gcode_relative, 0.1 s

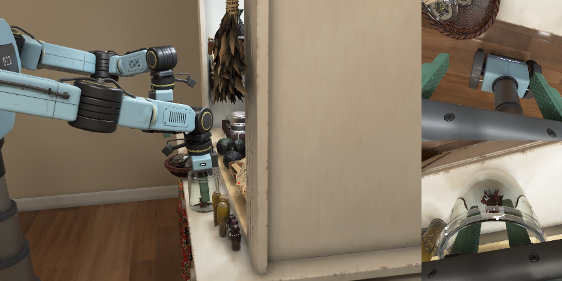R 546 19 18, 7 1 -100, 0 100 1, 29. L 456 206 157, -1 0 -100, 0 -100 0, 102. Camera 460 -959 485, 11 95 -31, 99 -12 -4

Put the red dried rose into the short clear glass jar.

T1 G91 G1 X-1.1 Y-0.2 Z17.6
